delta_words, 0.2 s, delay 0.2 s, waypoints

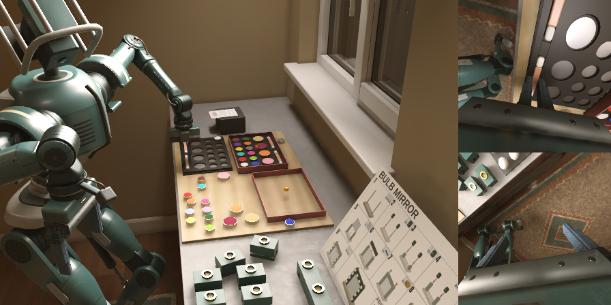R -294 559 681, 0 100 0, -21 0 -98, 110. L -185 839 1511, 2 98 -18, 99 0 14, 11. Base. Camera 878, -2 48 88, 100 3 0

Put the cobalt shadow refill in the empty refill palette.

L up 6 tipaway 1 open 7 B500500500
